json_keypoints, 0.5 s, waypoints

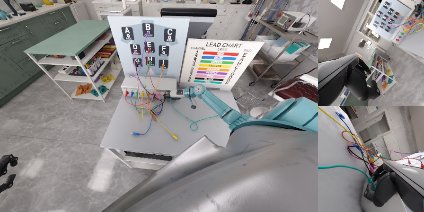R 500 -389 32, 50 2 -87, 58 74 35, 0, tips 18 36 105, 19 58 108, 6 45 63. L 428 339 182, 55 -6 -83, -71 50 -50, 13, tips 18 -27 107, 17 -67 108, 7 -43 74. Base. Head -33 52. Camera 116 -39 598, 52 -34 -79, -55 -84 0
{"right": {"points": [440.6, -390.9, 136.4, 494.5, -396.1, 28.9, 506.2, -381.1, 35.9], "thumb": [18.4, 36.1, 105.1], "index": [18.8, 58.1, 107.7], "middle": [6.2, 44.7, 62.6]}, "left": {"points": [362.0, 346.5, 281.9, 416.4, 347.3, 173.7, 439.4, 331.0, 190.1], "thumb": [17.9, -27.4, 106.7], "index": [17.2, -66.8, 107.8], "middle": [6.7, -43.2, 73.6]}, "base": [0.0, 0.0, 0.000], "head": [-0.581, 0.908]}

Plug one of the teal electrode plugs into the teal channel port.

{"right": {"points": [445.2, -398.4, 137.2, 499.6, -404.4, 29.9, 511.2, -389.7, 36.9], "thumb": [19.8, 49.8, 98.0], "index": [21.7, 43.3, 98.3], "middle": [6.2, 44.7, 62.7]}, "left": {"points": [362.9, 345.2, 282.0, 417.3, 346.0, 173.9, 440.2, 329.7, 190.1], "thumb": [17.8, -27.5, 106.7], "index": [17.0, -66.6, 107.8], "middle": [6.7, -43.2, 73.7]}, "base": [0.2, -0.2, 0.000], "head": [-0.579, 0.908]}
